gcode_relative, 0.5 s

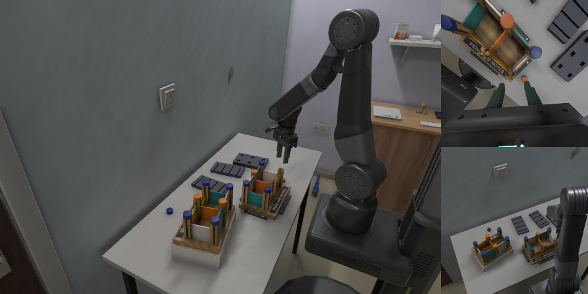R 350 -174 158, 0 0 -100, 75 -66 0, 41. Base. Camera 121 838 747, 41 -78 -47, -89 -46 1

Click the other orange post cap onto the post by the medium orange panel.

G91 G1 X0.3 Y-41.6 Z-34.6 A0.2 B0.0 C19.9 S41.3
